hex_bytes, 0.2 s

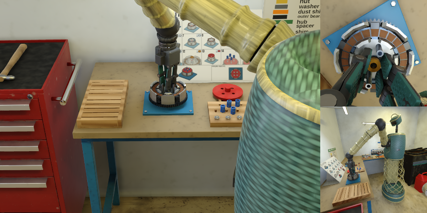R 8 802 1457, -1 100 -1, 69 0 -72, 19. Base. Camera 895, -1 53 85, 100 3 0

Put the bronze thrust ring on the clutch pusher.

800804817800800800FFF800800800
